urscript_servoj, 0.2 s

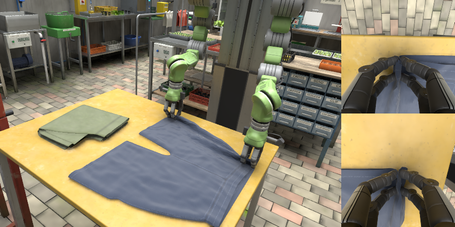R joints -13 -42 56 80 141 116 -26, 348 -137 18, 0 0 -100, -100 0 0, 0, tips 18 -7 146, 18 9 146, -18 8 145, -18 -8 146. L joints 13 -11 41 66 140 119 -54, 464 287 17, 1 0 -100, 100 -1 1, 2, tips 18 9 146, 18 -8 146, -18 -9 146, -18 8 146. Torso joints 773. Base. Camera 1296 438 593, -76 -47 -45, -56 83 7
servoj([-0.2228, -0.7246, 0.9789, 1.3997, 2.4673, 2.0236, -0.4500]) # right
rq_move(255) # right
set_thumb([0.018, -0.007, 0.146]) # right
set_index([0.018, 0.009, 0.146]) # right
set_middle([-0.018, 0.008, 0.145]) # right
set_ring([-0.018, -0.008, 0.146]) # right
servoj([0.2319, -0.1903, 0.7229, 1.1581, 2.4432, 2.0767, -0.9426]) # left
rq_move(252) # left
set_thumb([0.018, 0.009, 0.146]) # left
set_index([0.018, -0.008, 0.146]) # left
set_middle([-0.018, -0.009, 0.146]) # left
set_ring([-0.018, 0.008, 0.146]) # left
set_torso([0.773])
set_base([0.000, 0.000, 0.0000])

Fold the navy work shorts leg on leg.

servoj([-0.2195, -0.7371, 1.0105, 1.4065, 2.4413, 2.0664, -0.4770]) # right
set_thumb([0.018, 0.022, 0.127]) # right
set_index([0.018, -0.032, 0.116]) # right
set_middle([-0.018, -0.031, 0.117]) # right
set_ring([-0.018, 0.033, 0.115]) # right
servoj([0.2311, -0.1877, 0.7264, 1.1532, 2.4324, 2.0870, -0.9439]) # left
rq_move(255) # left
set_thumb([0.018, -0.020, 0.127]) # left
set_index([0.018, 0.034, 0.115]) # left
set_middle([-0.018, 0.031, 0.116]) # left
set_ring([-0.018, -0.033, 0.115]) # left
